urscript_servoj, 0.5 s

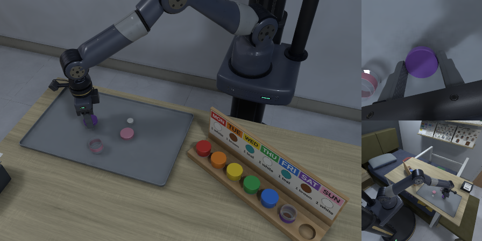R joints 45 63 48 0 69 -165, 497 -438 39, 1 0 -100, -87 -50 -1, 45. Torso joints 505. Base. Camera 1119 117 871, -63 -24 -74, -34 94 -1
servoj([0.7892, 1.1045, 0.8290, 0.0058, 1.1968, -2.8872])
rq_move(150)
set_torso([0.505])
set_base([0.000, 0.000, 0.0000])

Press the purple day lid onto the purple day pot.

servoj([0.7899, 1.0785, 0.8203, 0.0058, 1.2337, -2.8877])
rq_move(169)
